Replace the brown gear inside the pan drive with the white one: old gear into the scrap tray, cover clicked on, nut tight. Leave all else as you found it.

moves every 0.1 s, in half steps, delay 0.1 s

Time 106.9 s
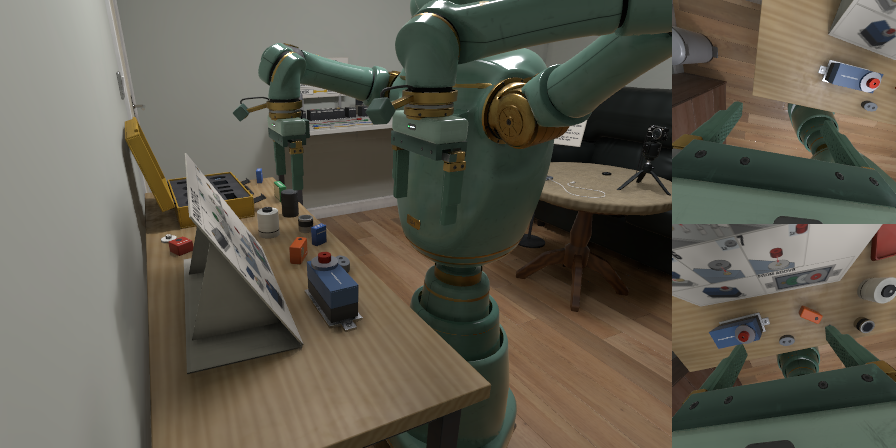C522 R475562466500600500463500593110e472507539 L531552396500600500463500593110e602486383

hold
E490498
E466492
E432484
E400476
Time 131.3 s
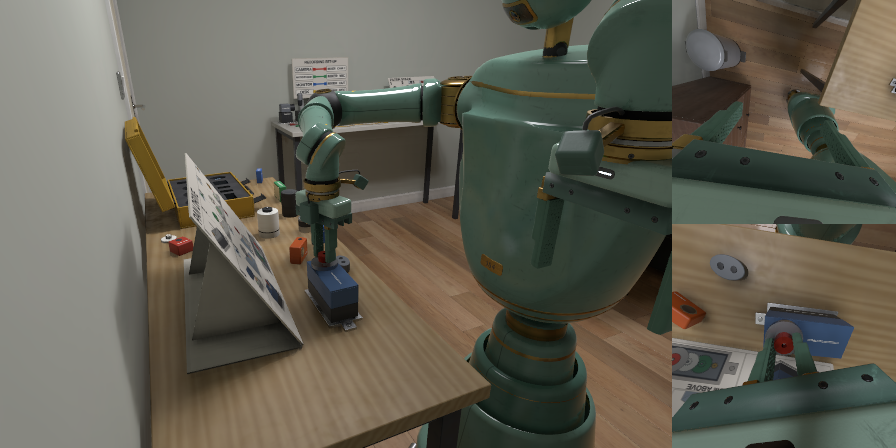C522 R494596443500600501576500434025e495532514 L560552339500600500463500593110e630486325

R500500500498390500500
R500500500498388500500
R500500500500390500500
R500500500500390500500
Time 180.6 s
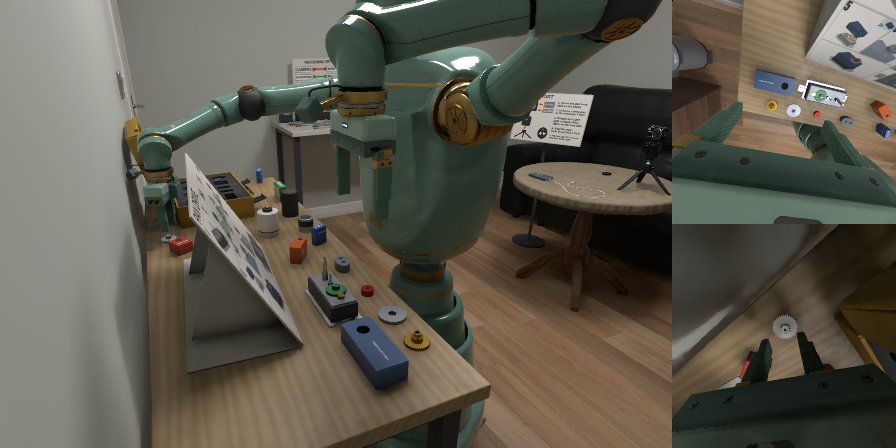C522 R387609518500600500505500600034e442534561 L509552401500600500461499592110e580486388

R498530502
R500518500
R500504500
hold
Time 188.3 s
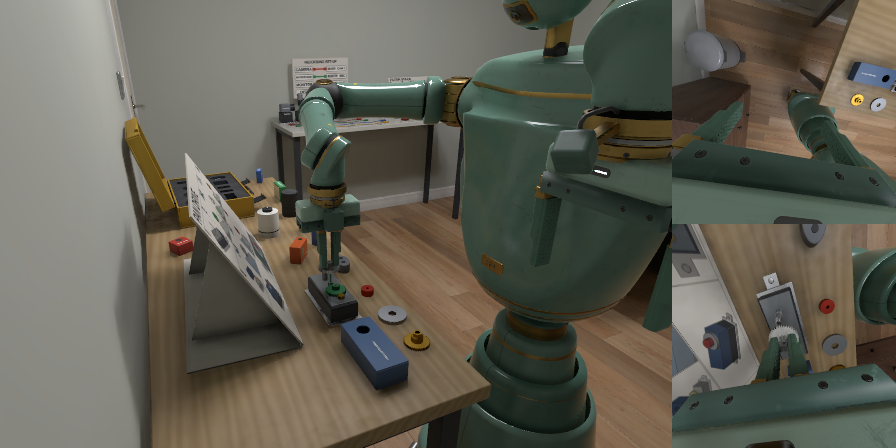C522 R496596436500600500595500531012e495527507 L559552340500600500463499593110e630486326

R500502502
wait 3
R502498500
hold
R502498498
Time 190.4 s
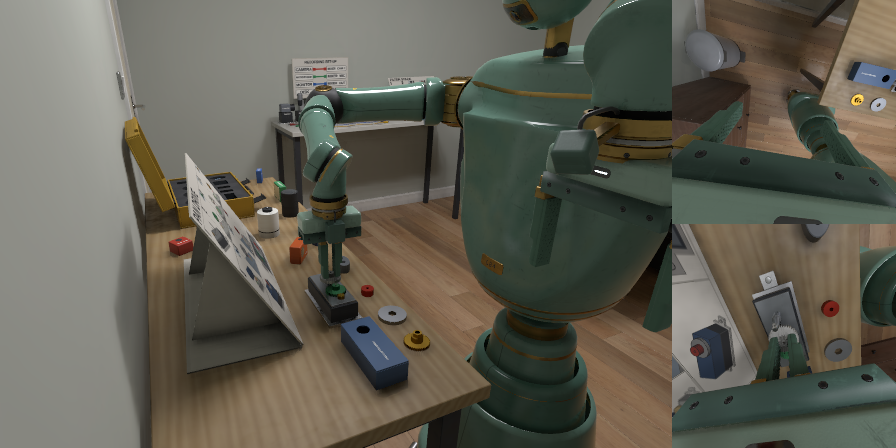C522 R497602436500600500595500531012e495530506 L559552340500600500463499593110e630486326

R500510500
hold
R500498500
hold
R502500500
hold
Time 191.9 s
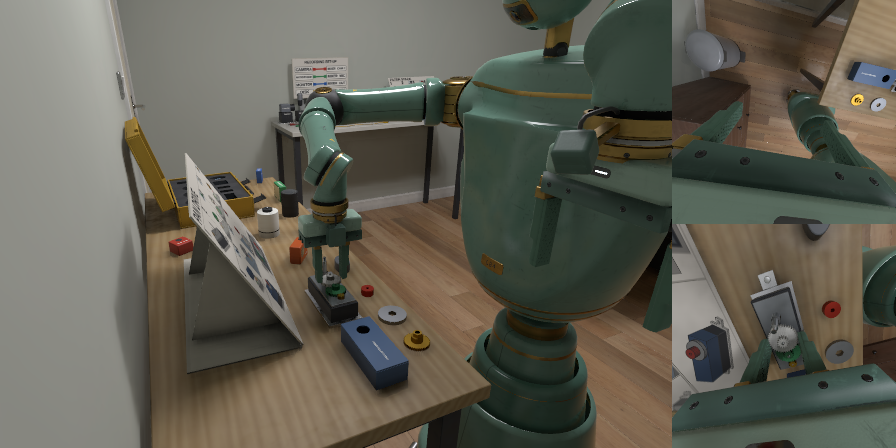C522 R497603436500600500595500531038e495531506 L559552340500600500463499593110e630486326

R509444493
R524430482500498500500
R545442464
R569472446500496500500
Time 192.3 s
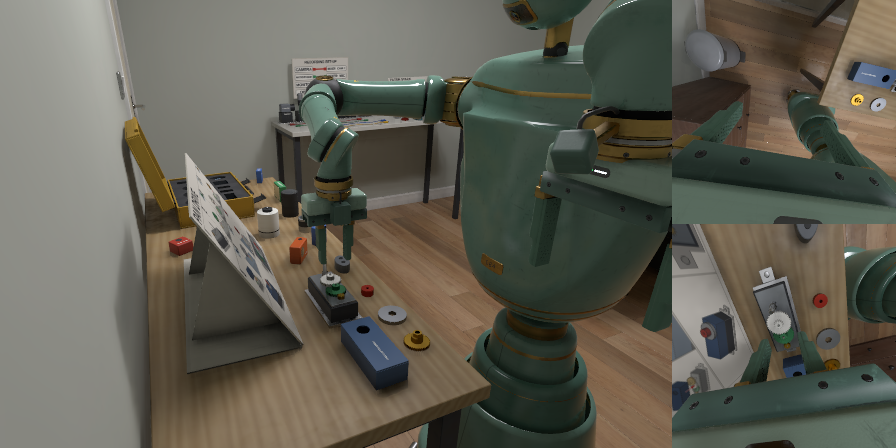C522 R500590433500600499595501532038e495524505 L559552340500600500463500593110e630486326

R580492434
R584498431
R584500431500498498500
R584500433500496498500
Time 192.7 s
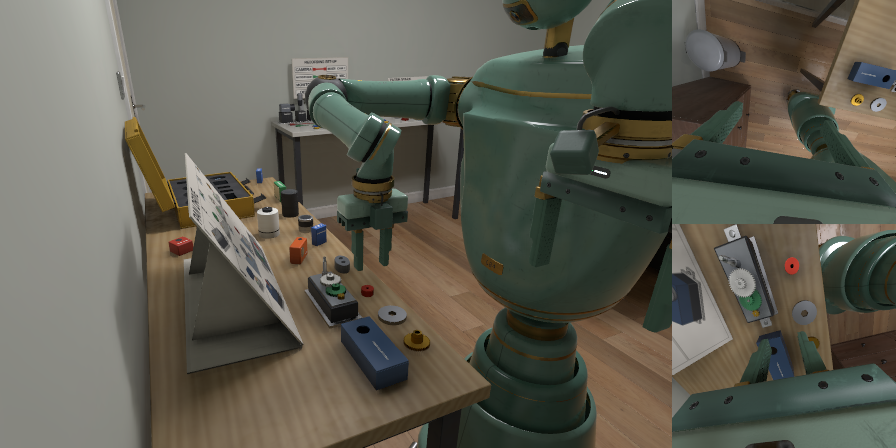C522 R517589419499600500594501534038e496523490 L559552340500600500463500593110e630486326

R579512438500496500500
R569530444
R547552462498496500500
R521572484
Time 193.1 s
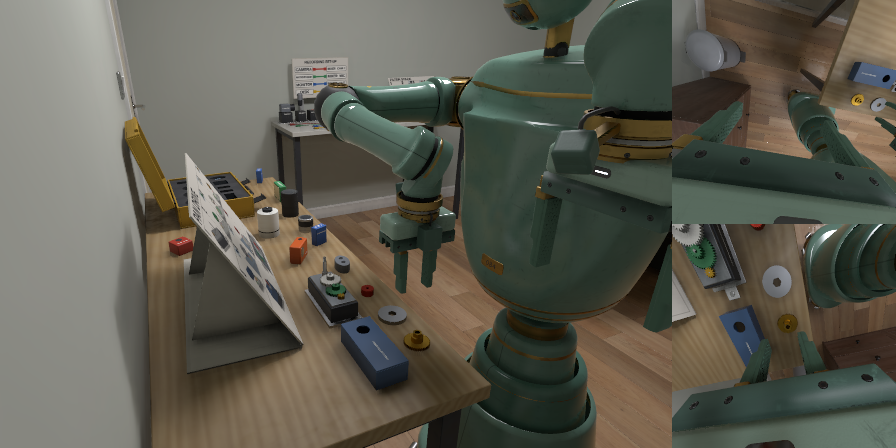C522 R533593405500600501593500537038e502526471 L560552340500600500463500593110e630486326

R504572496
R500560500498498500500
R500536500
R500512502
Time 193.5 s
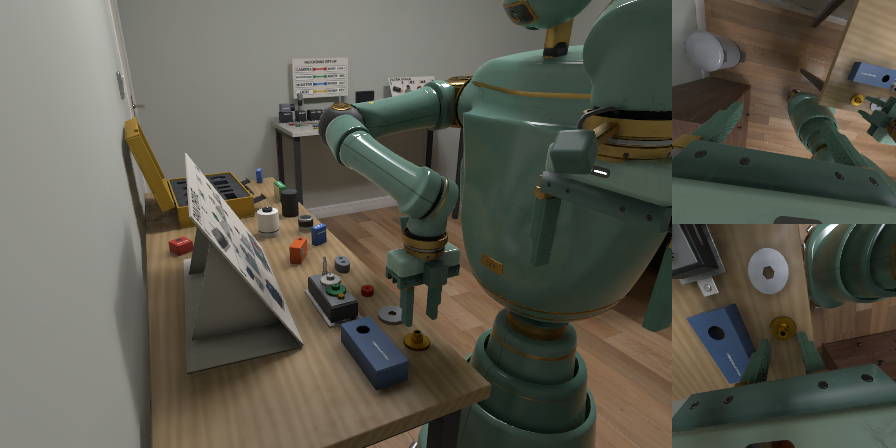C522 R534607404500600500592500538038e504535468 L559552340500600500463500593110e630486326

hold
hold
hold
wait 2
R498500502
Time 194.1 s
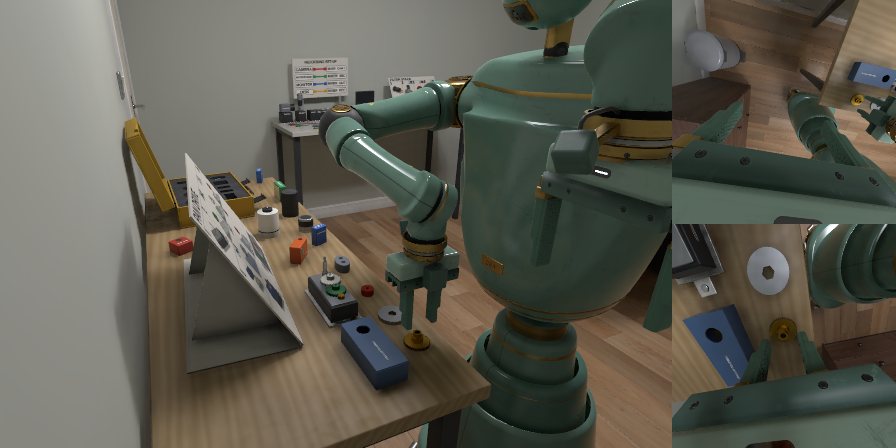C522 R534608404500600500592500538038e504536468 L559552340500600500463499593110e630486326

hold
hold
R502502500500500500496
R500518500
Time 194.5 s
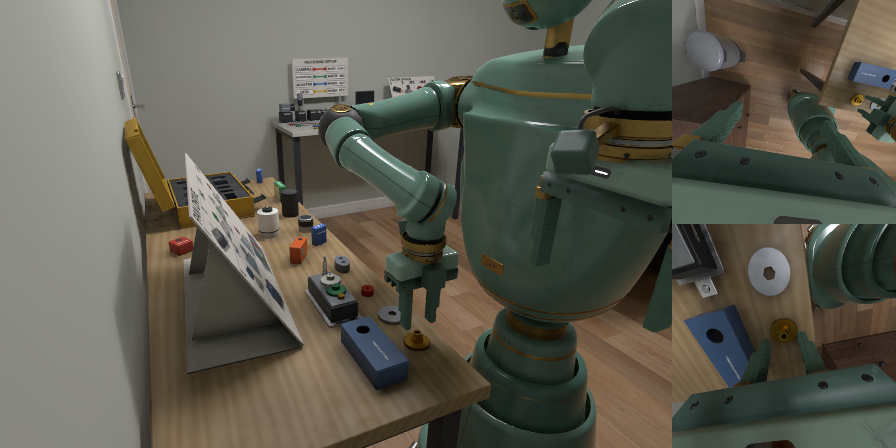C522 R534608404500600500592500539038e504536468 L559552340500600500463499593110e630486326

R500532498
R500536498
R500532500e506530499
R502518502e504522500
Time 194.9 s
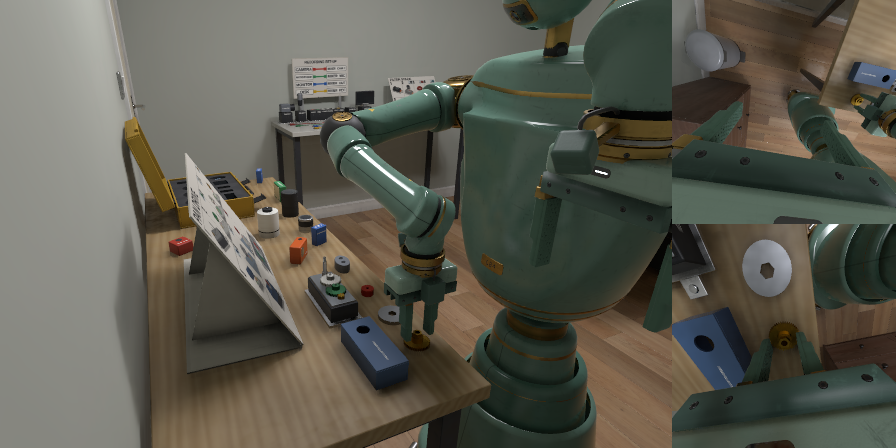C522 R534615404500600500592500539034e505540468 L559552340500600500463499593110e630486326

Re500506500
hold
hold
R500498500500500498479
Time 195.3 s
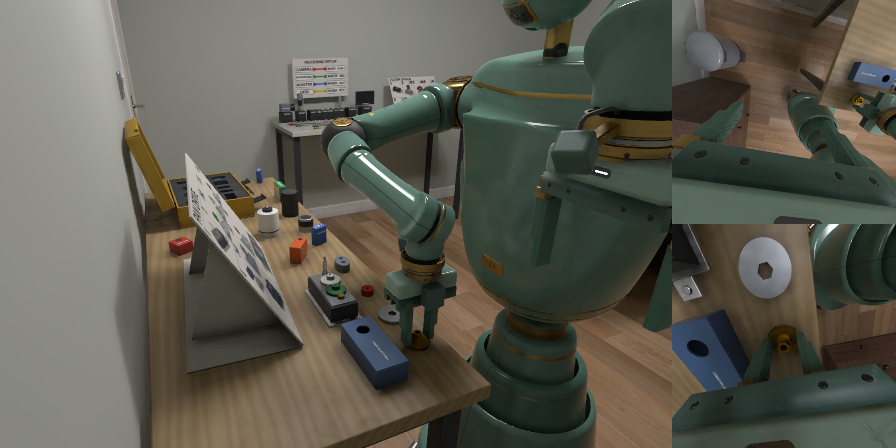C522 R534616404500600500592500539034e505542468 L559552340500600500463499593110e630486326

hold
R500500500
hold
R500496500
R500480500500502500492
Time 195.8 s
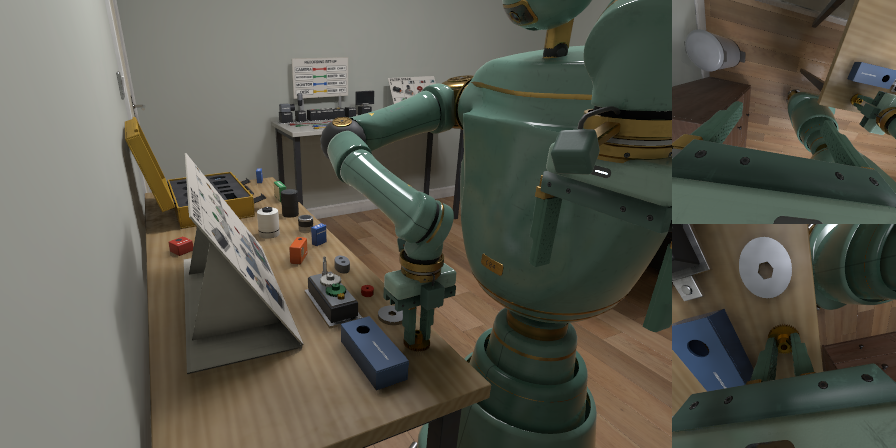C522 R534616404500600500592500539020e505542468 L559552340500600500463499593110e630486326

R500458500
R500434502
R502416502
R498408504502502500500
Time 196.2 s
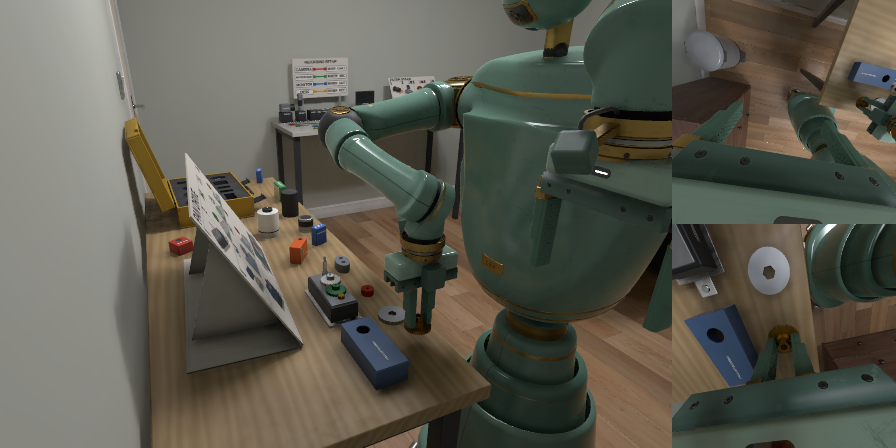C522 R534605404500600499593500538020e504537468 L559552340500600500463499593110e630486326

R491410509
R472430528500502500500
R450456550500504500500
R432480567
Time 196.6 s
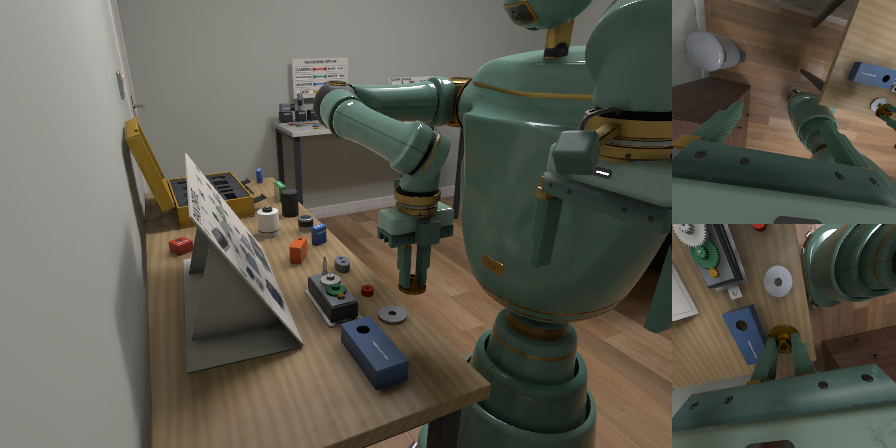C522 R529589408500600500593500536020e501525472 L560552340500600501463499593110e630486326

R426494570
R426500572502502500500
R426498572
R428498570500502502500
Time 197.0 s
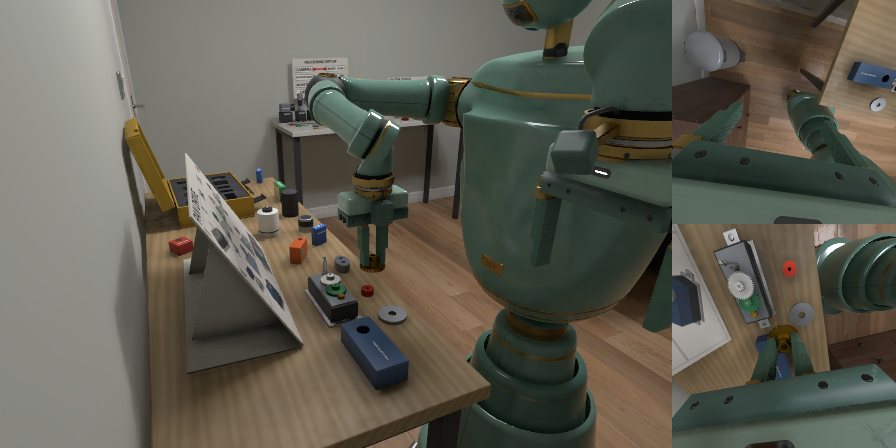C522 R514587424501600500594499534020e496522491 L559552340500600501463499593110e630486326

R426500570500504502500
R428502568
R437504561502502500500
R456516542
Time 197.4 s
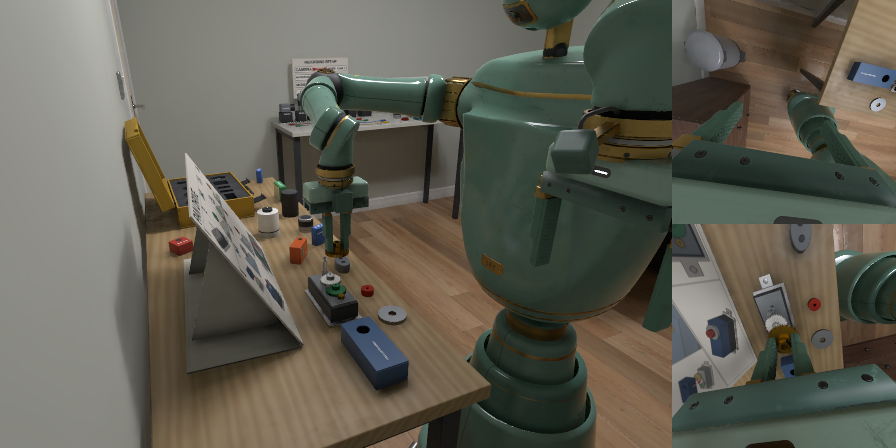C522 R498588439500600500595500533020e496521508 L559552340500600500463499593110e630486326

R478524522500502500500
R493518507
R498506502
hold
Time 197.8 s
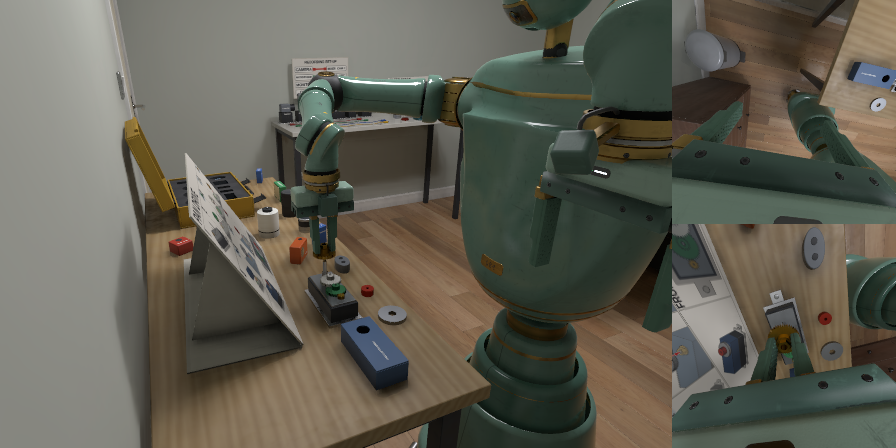C522 R493592443500600500595500532020e496523514 L559552340500600500463499593110e630486326

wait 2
R502500500
R502502500
R502506500
R502508500
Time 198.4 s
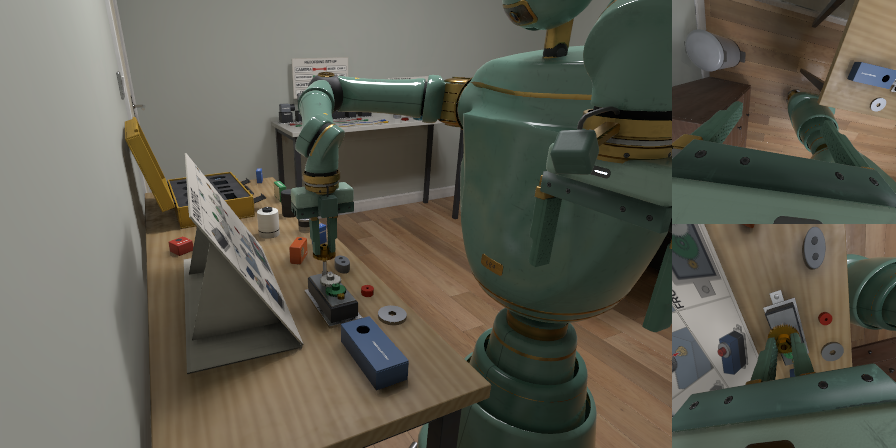C522 R494592443500600500595500532020e496523514 L559552340500600500463499593110e630486326

R502508500
R502508500
R500510500
R500510500
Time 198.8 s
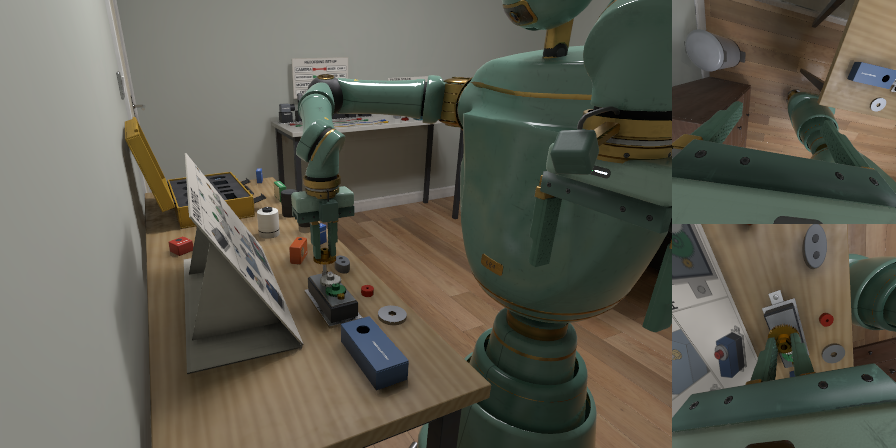C522 R494594443500600500595500532020e496524514 L559552340500600500463499593110e630486326

R500508500
R502508500
R502510500
R500510500
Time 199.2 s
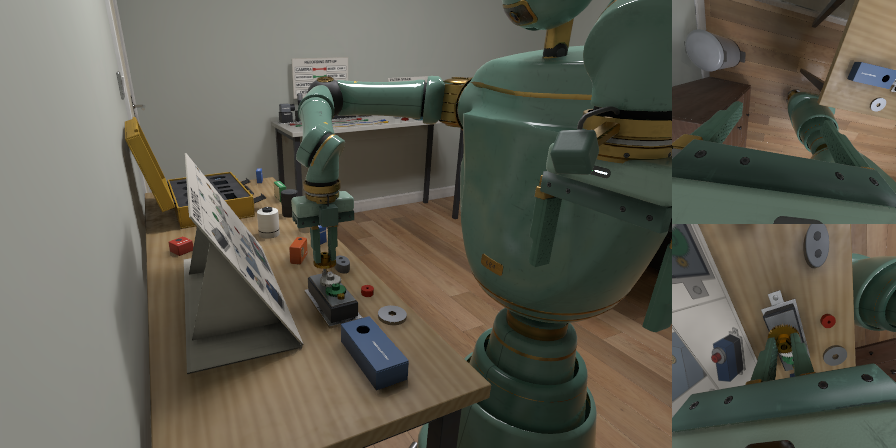C522 R494597443500600500595500532020e496525513 L559552340500600500463499593110e630486326

R500508500
R502508500
R502508500
R500510500
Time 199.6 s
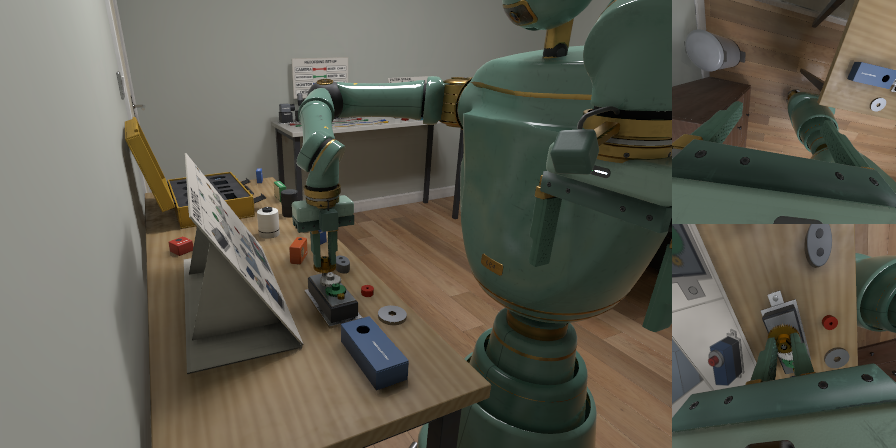C522 R494599443500600500595500532020e496527513 L559552340500600500463499593110e630486326

R500510500
R502508500
R502504500
hold
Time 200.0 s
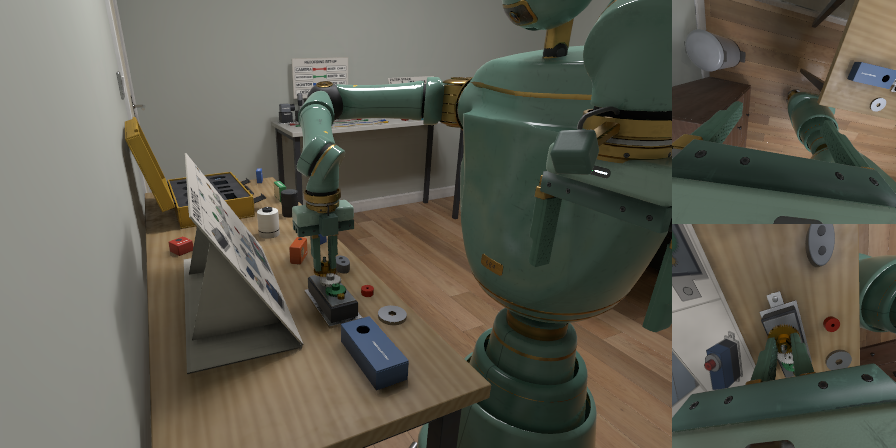C522 R494601443500600500595500532020e496528513 L559552340500600500463499593110e630486326

hold
R500502500500500500540
R500502500500500500540
R500502500500500500540
R502498500500500500523
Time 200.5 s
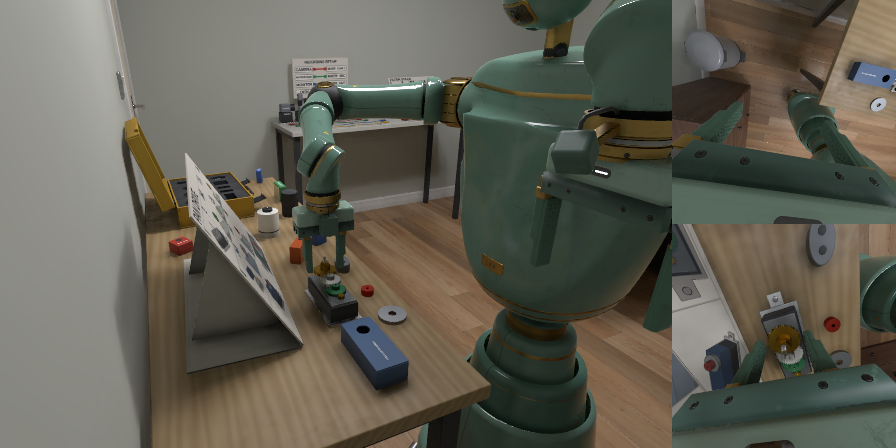C522 R494601443500600500595500532060e496528513 L559552340500600500463499593110e630486326

R502498502
hold
R500488500
R500468500
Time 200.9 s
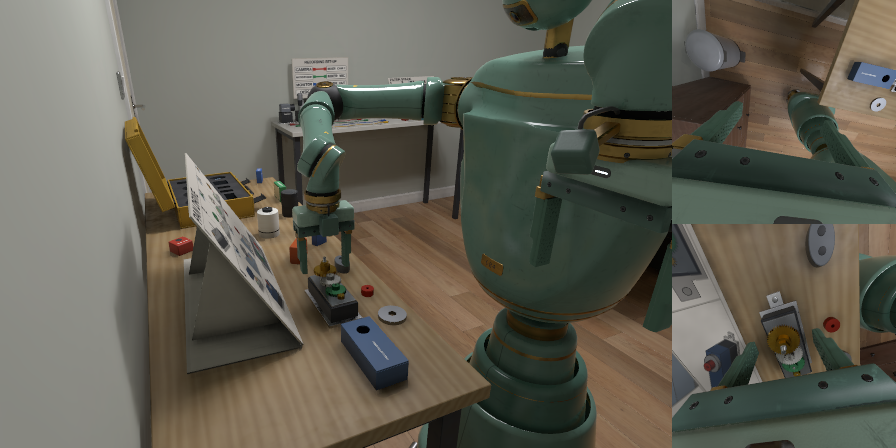C522 R494601443500600500595500532076e496528513 L559552340500600500463499593110e630486326

R505450488500498500500
R515440469500496500500
R525450442
R535474421502498500500
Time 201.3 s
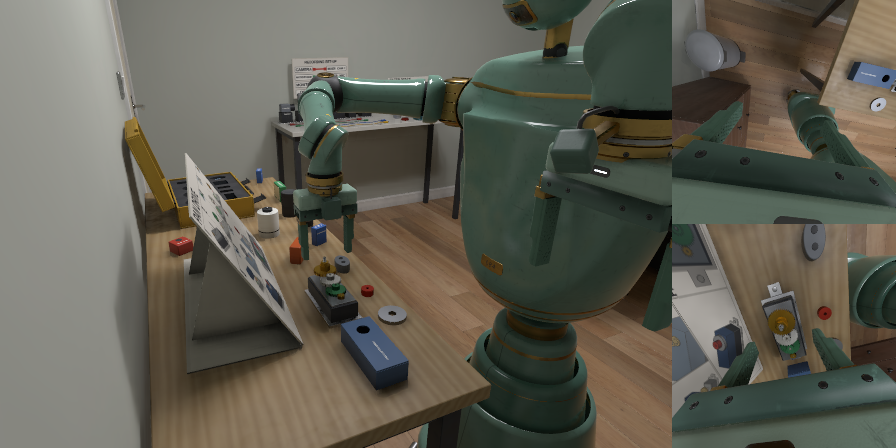C522 R496590438500600500594500533076e496523511 L559552340500600500463500593110e630486326

R542494407
R542498403500498500500e508512404
R542500403498496500500
R542500405
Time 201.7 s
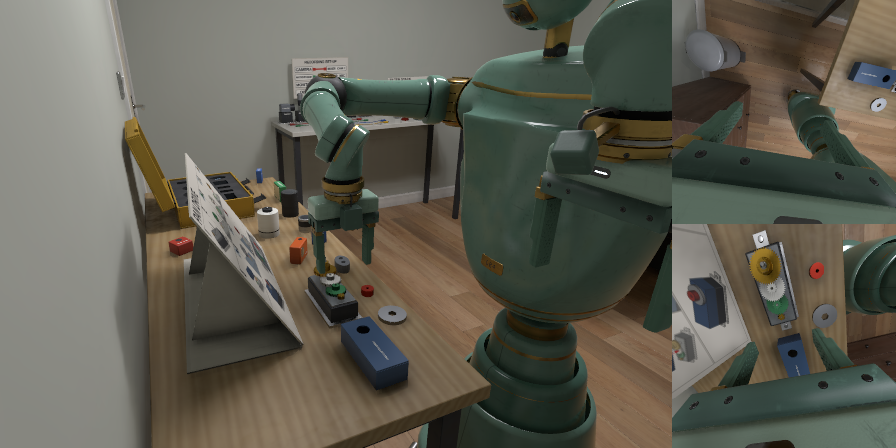C522 R504589418500600501594499535076e496522491 L559552340500600500463500593110e630486326

R542506405498498500500
R540514409498498500500
R530532428498496500500
R515560461
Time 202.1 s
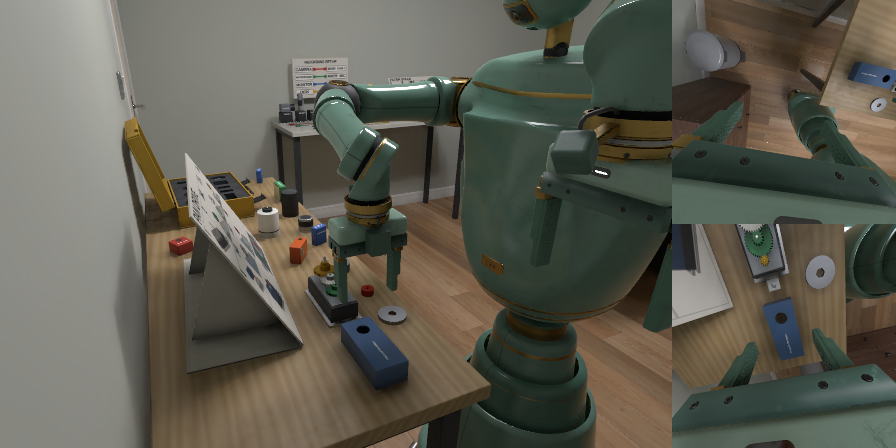C522 R513591398501600501593499536076e502525471 L559552340500600500463500593110e630486326

R505570484498498502500
R500558496
R502536500
R500516502
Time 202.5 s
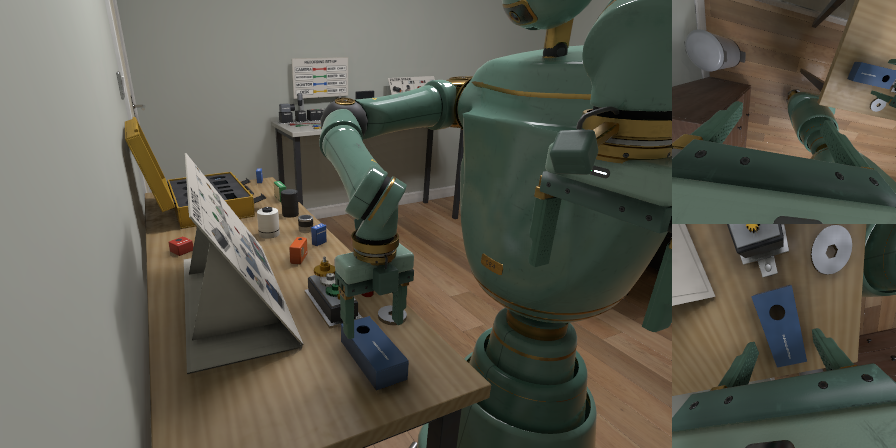C522 R514604395500600500593500538076e505532465 L559552340500600500463500593110e630486326

hold
hold
hold
R500518500500498500496
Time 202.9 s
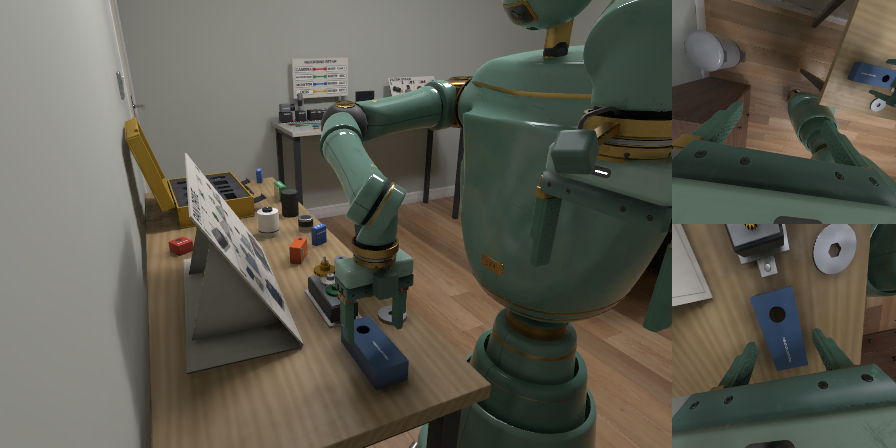C522 R514605395500600500593500538076e505534465 L559552340500600500463499593110e630486326

R500534500500496500500
R500538500
R500532500
R500518500
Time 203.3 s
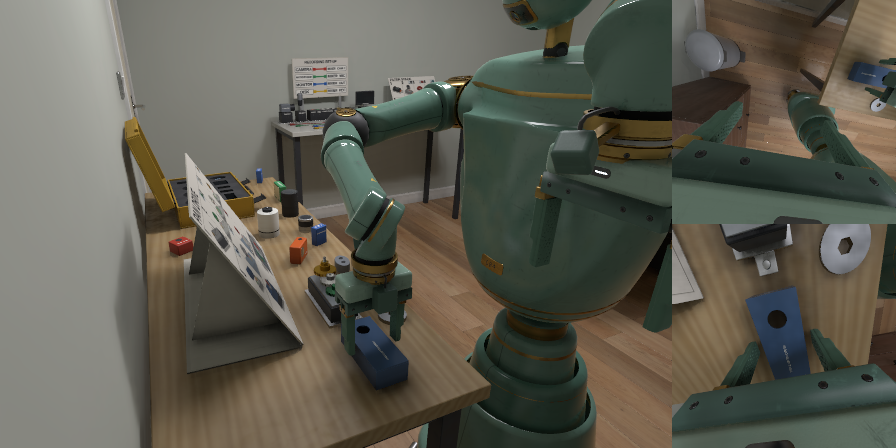C522 R514612395500600500592500539072e506537464 L559552340500600500463499593110e630486326

hold
hold
hold
R500498500500500500472
hold
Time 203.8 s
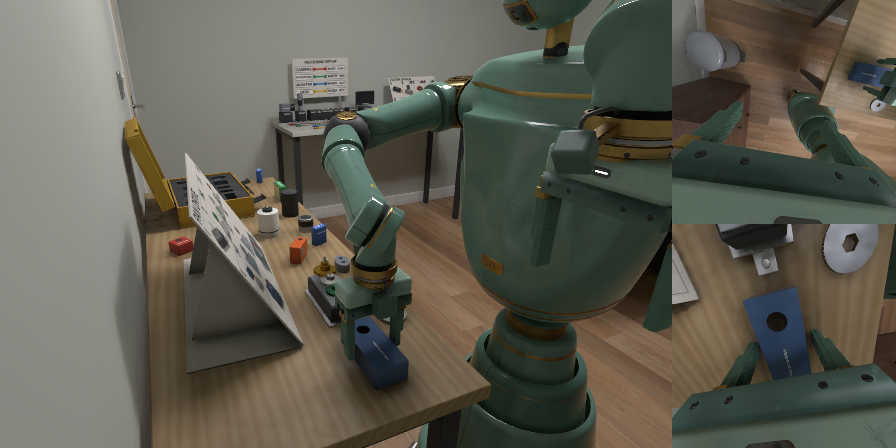C522 R513613394500600500592500539072e506539464 L559552340500600500463499593110e630486326

hold
hold
R502488502
R502468502
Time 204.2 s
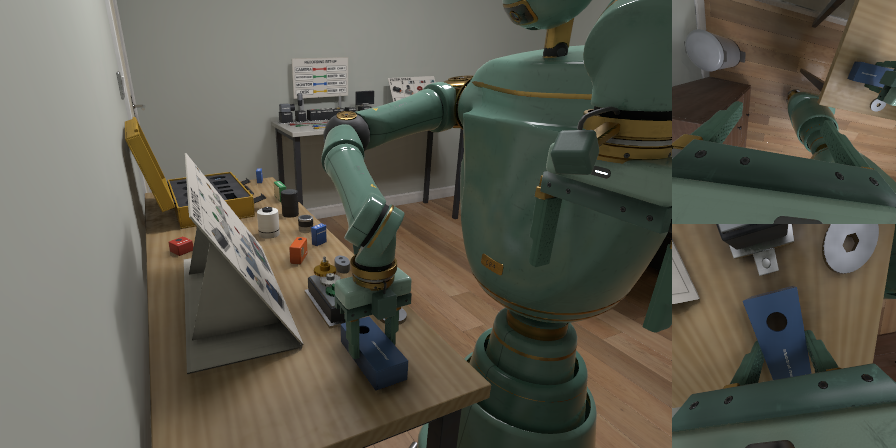C522 R513613394500600500592500539055e507539464 L559552340500600500463499593110e630486326

R500442502
R500418502
R498406506
R495402512e491446517
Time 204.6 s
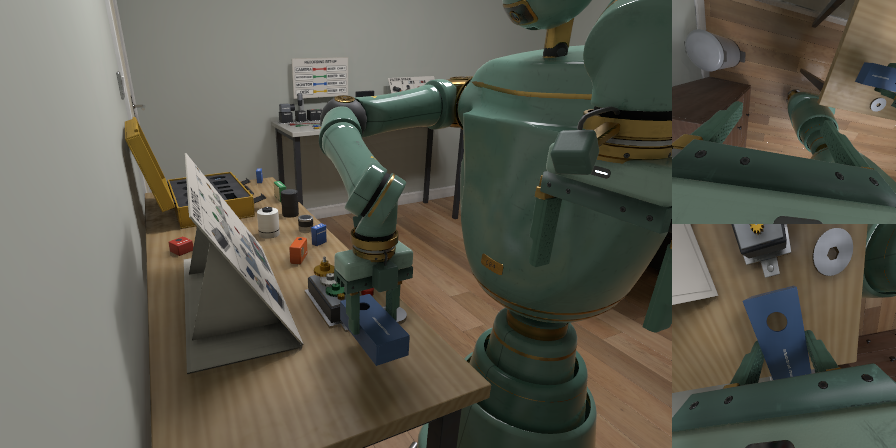C522 R513599395500600500592500539055e505531465 L559552340500600500463499593110e630486326

R487422535
R472456570
R462482593
R459494601
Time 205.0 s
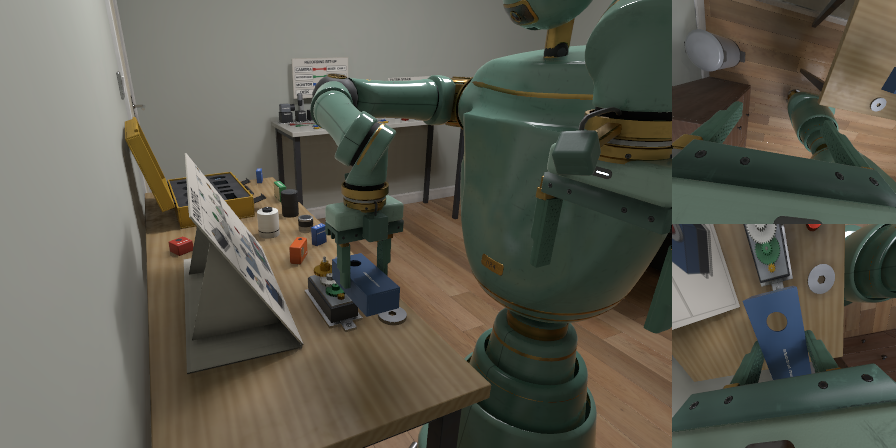C522 R509585405500600499592501539055e501522474 L559552340500600501463499593110e630486326

R459500601502502500500
R459500601
R462508591
R470524576
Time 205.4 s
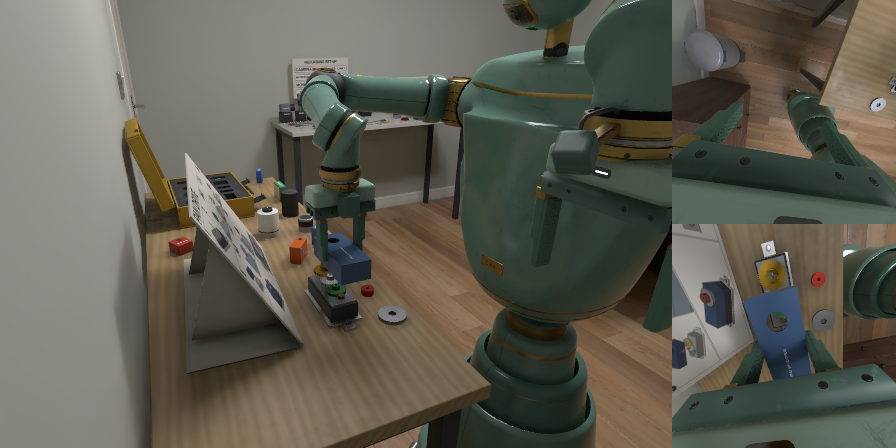C522 R500585426500600499592501539055e496520496 L559552340500600501463499593110e630486326

R480536550
R492540521
R500540504
R500540500
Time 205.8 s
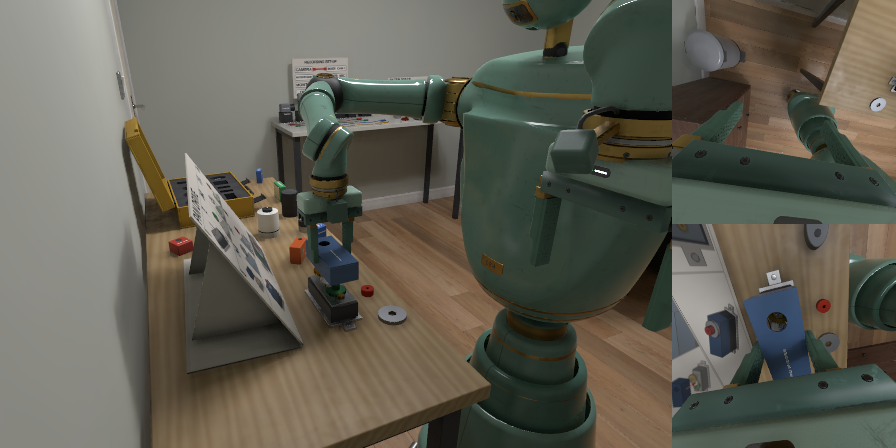C522 R497593435500600500592500539055e495523506 L559552340500600500463499593110e630486326

R500534500
R500526502
R502516500
R502506500
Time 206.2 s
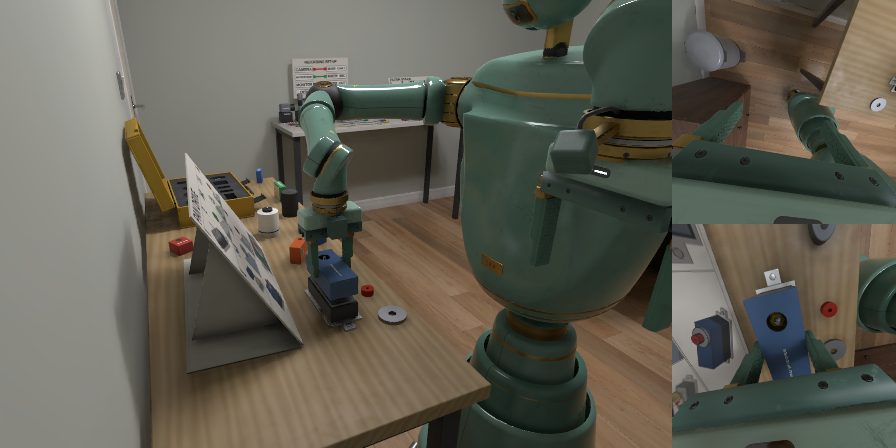C522 R497600435500600500592500539055e495527505 L559552340500600500463499593110e630486326

hold
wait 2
R500500500
R500504500
R500508500
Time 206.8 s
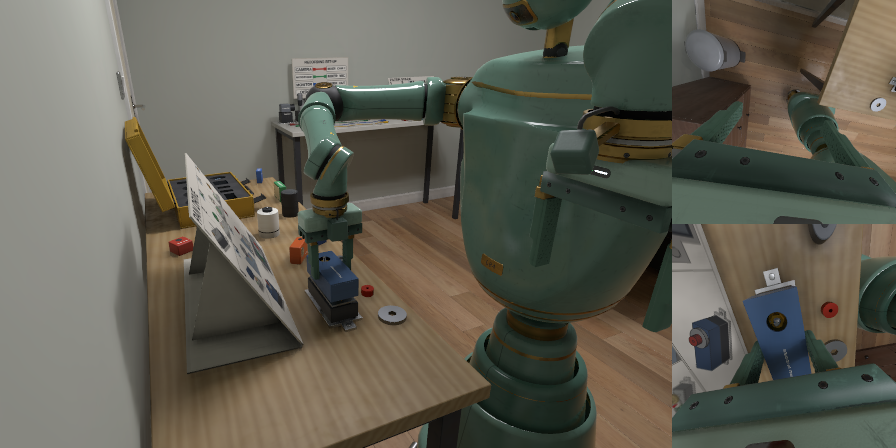C522 R497600435500600500592500539055e495528505 L559552340500600500463499593110e630486326

R502510500498502500500
R502510500
R500510502500500500500
R500510502
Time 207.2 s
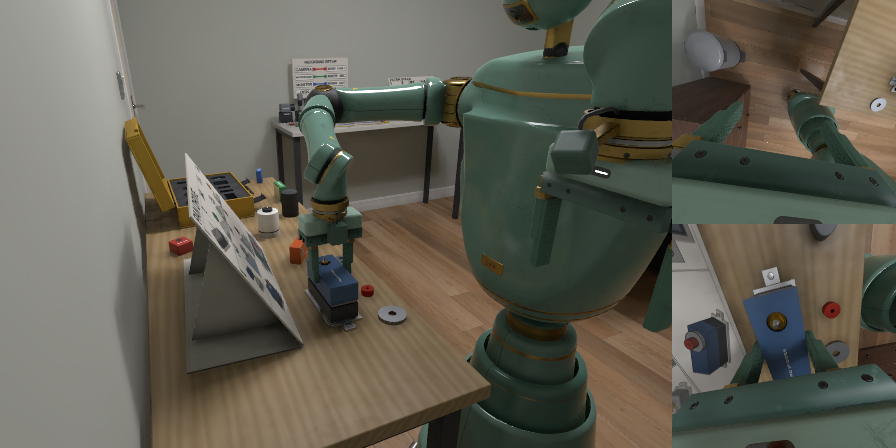C522 R497602435500600500593500538055e495529505 L559552340500600500463499593110e630486326

R500510500
R502514500
R502518500
R500522500
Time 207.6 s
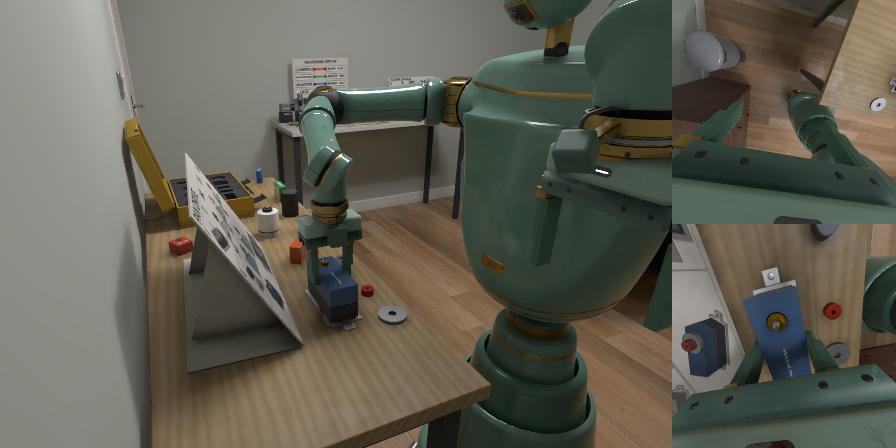C522 R497603435500600500592500538055e495530505 L560552340500600500463499593110e630486326

R500524500
hold
hold
R500516502
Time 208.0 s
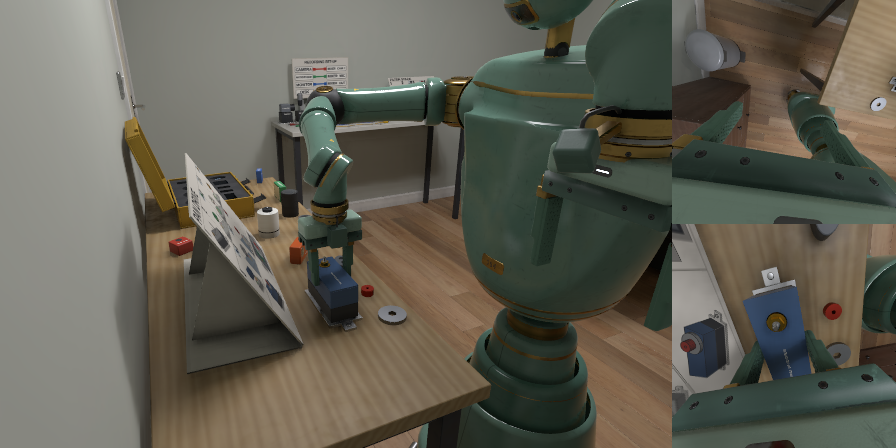C522 R497604435500600500592500538055e495530505 L560552340499600500463499593110e630486326

R500510502
R500502500
R500496500
hold
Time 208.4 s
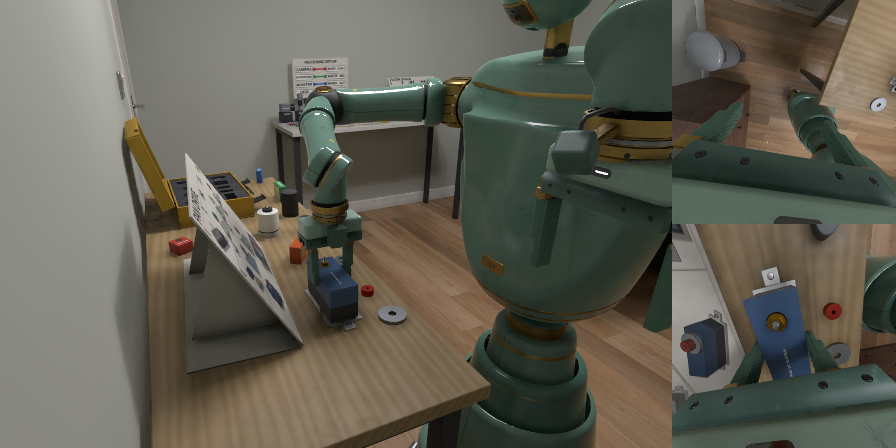C522 R497604435500600500592500538055e495530505 L559552340500600500463499593110e630486326

hold
R500494500
hold
R500498500
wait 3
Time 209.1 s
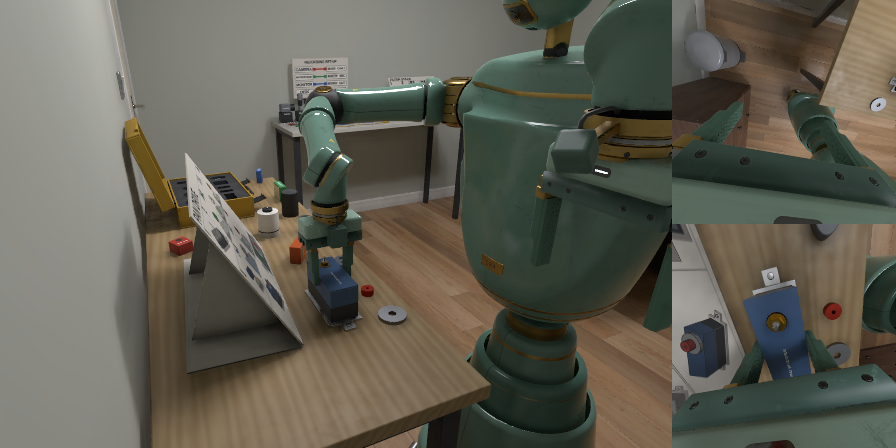C522 R497604435500600500592500538055e495530505 L559552340500600500463499593110e630486326

R500498500500500500515
hold
hold
R502484502
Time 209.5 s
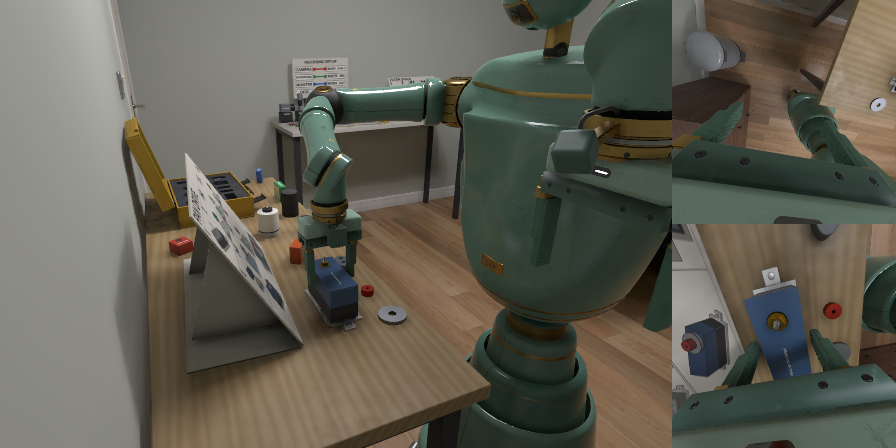C522 R497603435500600500592500538070e495530505 L559552340500600500463499593110e630486326

R502462502
R512440497
R529428490
R556446481
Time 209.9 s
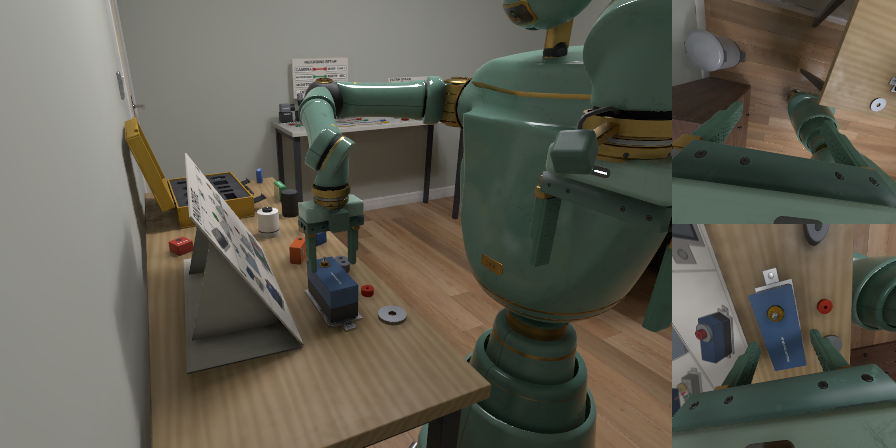C522 R499594434500600500593500538070e495526506 L559552340500600500463499593110e630486326

R581476473
R593496468
R595504466
R579524472
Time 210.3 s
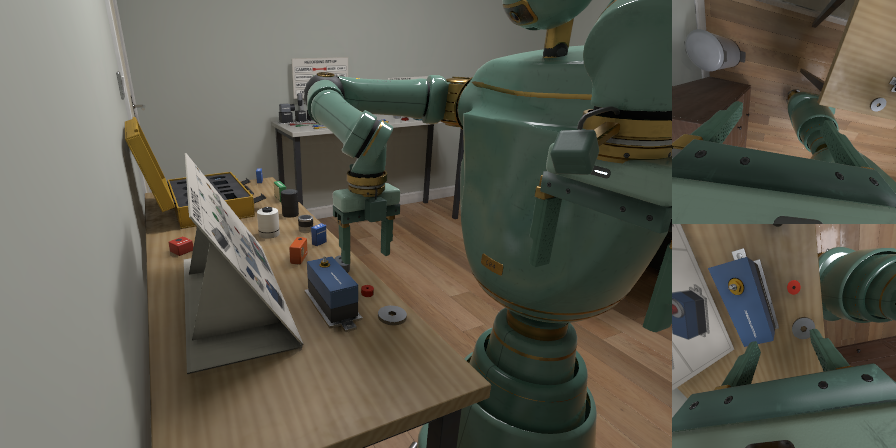C522 R516589428500600500593500538070e495522498 L559552340500600500463500593110e630486326

R556552481
R531572491
R510578497
R502568500
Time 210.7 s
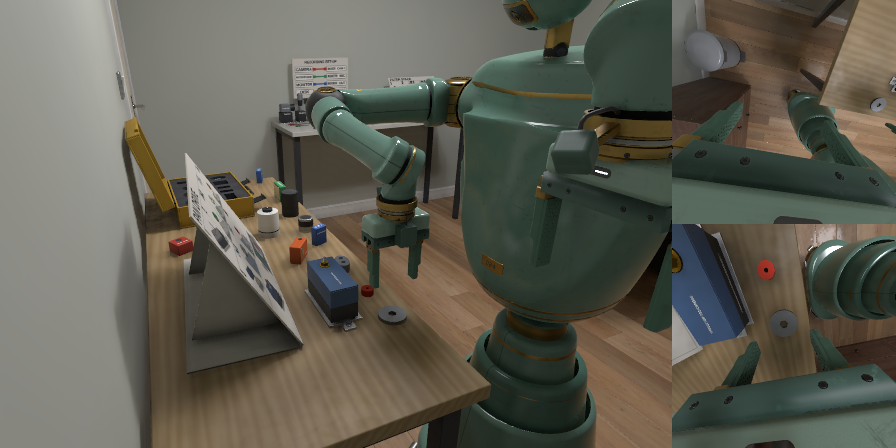C522 R526601424500600501593500538070e496529489 L559552340500600500463500593110e630486326

R500548500
R500526500
hold
hold
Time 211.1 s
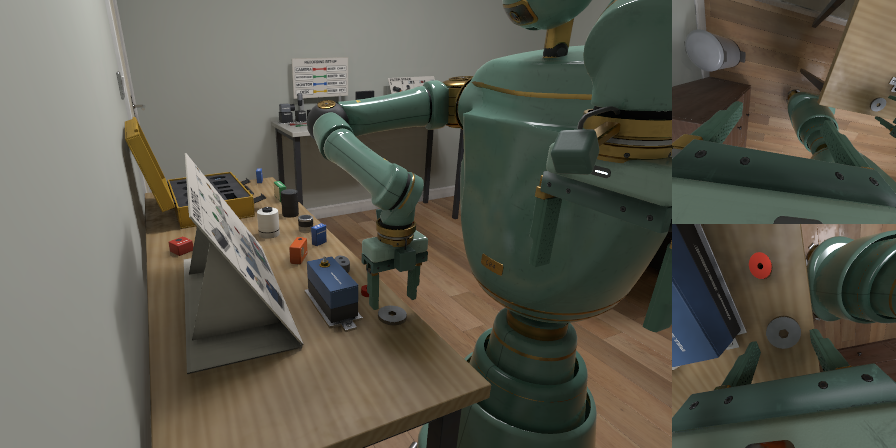C522 R526610424500600500592500538070e497536488 L559552340500600500463499593110e630486326

hold
R500516500498500500496
R500532500
R500536502
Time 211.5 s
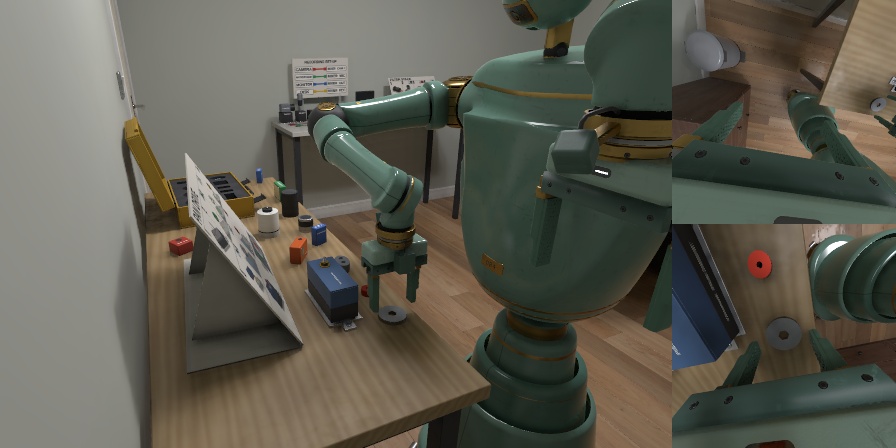C522 R526613424500600500592500538066e497537488 L559552340500600500463499593110e630486326

R502528500
R502516500
hold
hold
